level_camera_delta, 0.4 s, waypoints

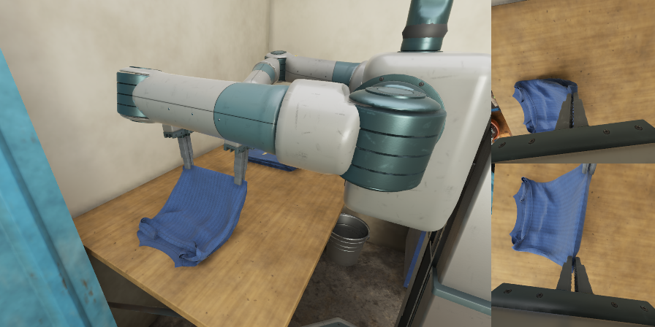R -22 380 726, -9 99 6, 52 0 85, 7. L -206 381 843, 9 99 -6, 52 0 86, 3. Base. Camera 538, 0 41 91, 100 1 0

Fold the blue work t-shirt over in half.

R500495500500500500498 L500495500500500500498 B500500500
